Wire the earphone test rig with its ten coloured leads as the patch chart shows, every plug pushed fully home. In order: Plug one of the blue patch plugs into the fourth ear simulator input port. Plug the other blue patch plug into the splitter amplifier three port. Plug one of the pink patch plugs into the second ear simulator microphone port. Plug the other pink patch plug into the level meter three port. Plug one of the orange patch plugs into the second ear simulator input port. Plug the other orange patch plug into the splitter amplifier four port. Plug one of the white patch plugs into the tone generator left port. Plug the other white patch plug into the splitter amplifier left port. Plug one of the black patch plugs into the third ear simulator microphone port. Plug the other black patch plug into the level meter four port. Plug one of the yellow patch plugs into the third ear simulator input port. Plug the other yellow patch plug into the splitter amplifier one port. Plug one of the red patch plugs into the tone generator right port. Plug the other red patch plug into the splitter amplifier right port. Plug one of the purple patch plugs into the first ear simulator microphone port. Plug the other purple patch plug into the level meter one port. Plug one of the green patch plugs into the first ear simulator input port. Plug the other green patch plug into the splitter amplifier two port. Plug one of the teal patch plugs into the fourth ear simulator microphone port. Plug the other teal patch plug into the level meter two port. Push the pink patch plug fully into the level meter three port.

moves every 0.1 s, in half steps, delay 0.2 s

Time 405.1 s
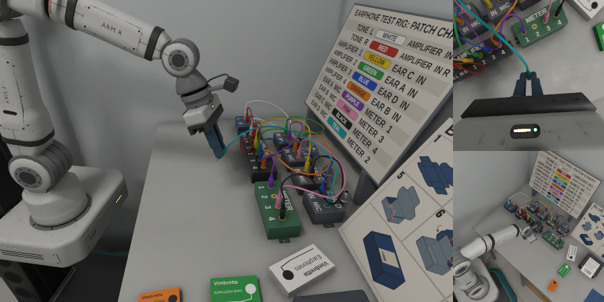C532 R498593388539592491478500402010e388506399

R548500464497474472500
R539500470498480476500
R530502478501484482500
R525500481501486484500
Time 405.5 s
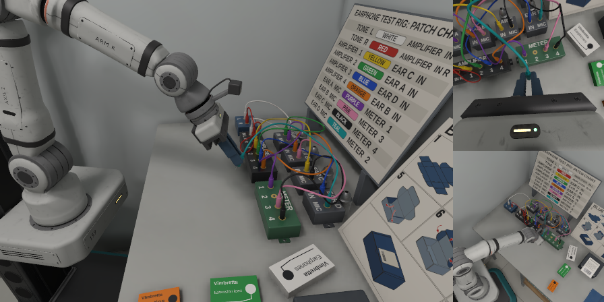C532 R507593381555583498496500400010e390507397

R523500481501486486500
R524502485499486486500
R524504487499486486500
R522506490501486486500
